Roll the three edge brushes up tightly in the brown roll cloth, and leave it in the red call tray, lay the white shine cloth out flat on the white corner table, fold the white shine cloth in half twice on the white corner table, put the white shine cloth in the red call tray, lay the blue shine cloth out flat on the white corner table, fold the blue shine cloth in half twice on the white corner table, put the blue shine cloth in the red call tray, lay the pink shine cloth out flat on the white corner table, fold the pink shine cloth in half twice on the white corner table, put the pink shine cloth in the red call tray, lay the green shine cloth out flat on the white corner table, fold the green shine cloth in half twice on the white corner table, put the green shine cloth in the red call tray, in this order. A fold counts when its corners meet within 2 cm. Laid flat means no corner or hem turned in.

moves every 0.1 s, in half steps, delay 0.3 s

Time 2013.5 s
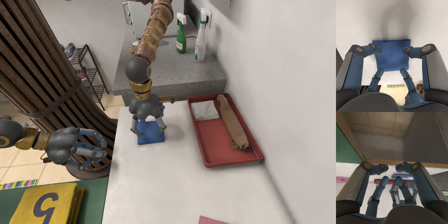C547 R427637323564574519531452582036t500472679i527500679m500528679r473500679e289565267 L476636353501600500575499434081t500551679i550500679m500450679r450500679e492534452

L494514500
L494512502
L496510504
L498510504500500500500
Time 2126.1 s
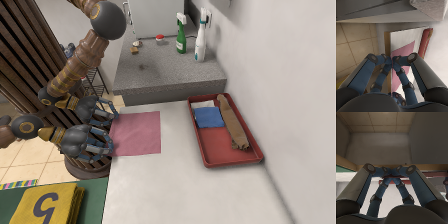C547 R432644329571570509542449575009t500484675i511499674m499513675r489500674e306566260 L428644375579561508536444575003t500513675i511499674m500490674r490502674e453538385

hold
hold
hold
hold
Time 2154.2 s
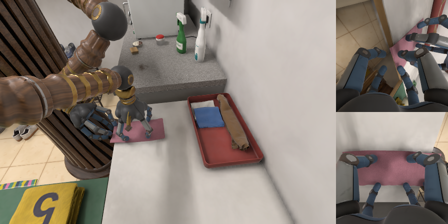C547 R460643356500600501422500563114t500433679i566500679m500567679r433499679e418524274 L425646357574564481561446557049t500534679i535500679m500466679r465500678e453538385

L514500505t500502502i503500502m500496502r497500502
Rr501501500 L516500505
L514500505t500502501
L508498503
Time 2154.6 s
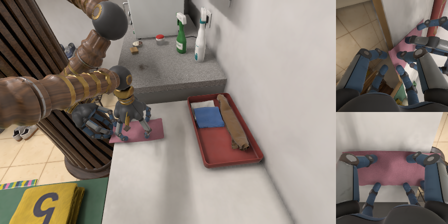C547 R459643356500600501422500563114t500433679i566500679m500567679r433499679e418524273 L427647358574564481561446557042t500531678i531500677m500470677r468500678e454538386

Ri502500500m501501500 L502498504t500497500i498500500m500502500r503500500
L498496504t500497499i497500499m500503499r504500499
Rr500502500 L498496506t500492497i490500496m500510496r510500496
L501496508t500497500i497500500m500504500r504500500
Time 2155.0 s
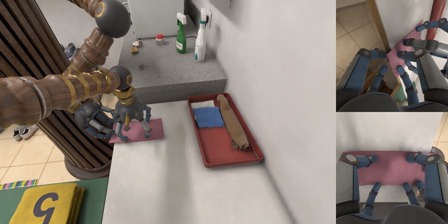C547 R459643356500600501422500563114t500433679i566500679m500567679r433499679e418524273 L429647358574564481561446557046t500533679i533500679m500467679r467500679e456537387

L501496508t500498499i497500499m500503499r503500499
L498494506t500493497i491500496m500509496r510500496
L498494506t500498501i499500501m500501501r501500501
Rr500501500 L498496506i501500503r500500502
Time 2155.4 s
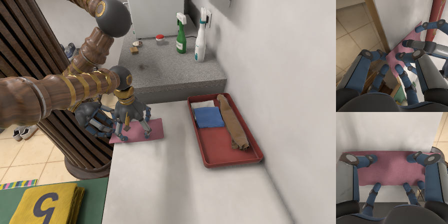C547 R459643356500600501422500563114t500433679i567500679m500567679r433500679e418524273 L429646359574564481562446557035t500527678i527500677m500473677r473500678e456536388

L498496506t500501503i503500504m500497504r498500504
L499496508t500497501i498500502m500502502r502500502
L499496508t500495500i495500500r504500500
Ri501499501 L498496506t500494500i494500500m500505500r506500500
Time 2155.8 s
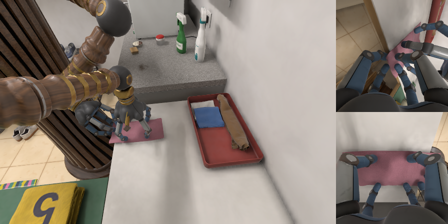C547 R459643356500600501423500563114t500433679i567500679m500567679r433500679e418524273 L429645360574564481561446557031t500525679i526500679m500475678r476500679e457536388

Rm500500501 L498494506t500495500i494500500m500506500r506500500
L498496506t500495500i494500500m500506500r505500500
L496498506t500494500i494500500m500506500r506500500
Ri501500500 L496498506t500497500i495500499m500505499r503500499
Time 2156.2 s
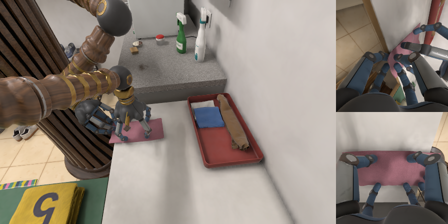C547 R459643356500600501423500563114t500433679i567500679m500567679r433500679e418524273 L429644361574564481562446557020t500519679i520500679m500479679r481500679e457536388

Rr500500501 L496498506t500494497i490500495m500510495r510500495
Rm501501500 L496500506t500487492i480501488m500520488r520500488
Lt500480488i471501481m499528482r528499482
Lt500481487i471502480m498526482r528498481
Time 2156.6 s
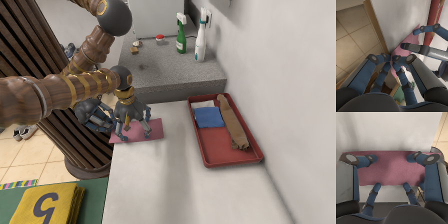C547 R459643356500600501422499563114t500433679i567500679m500567679r433500679e418524273 L429644362574564481561446557009t500514679i516499679m501486679r486501679e457536388

Rm499500500 Lt500481488
Rr499500500 Lr526498482
Rm499499500
hold
Rm498499500
hold
hold
Rm499498500
hold
hold
hold
Rm498498500
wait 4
Rm499498500e487534489
Re477560484 Le502494500
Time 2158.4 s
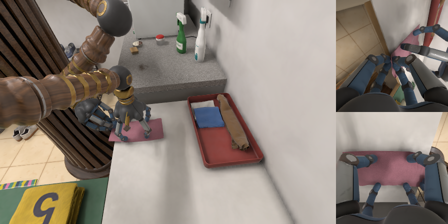C547 R458643356500600501422499563114t500433679i567500679m500567679r433500679e418524273 L428644362574564481561446557003t500512678i514498678m503489677r489502677e457536388

Re475562484
Rm500499500e475564488
Re475564490
Re475564494 L498498504
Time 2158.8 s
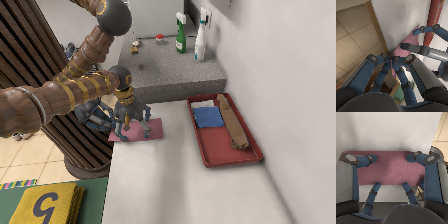C547 R458643356500600501422499563113t500433679i567500679m499566679r433500679e414533271 L428644362574564481561446557003t500512678i514498678m503489677r489502677e457536388

Rr500501501e474566496
Re482548499
hold
Ri500499501
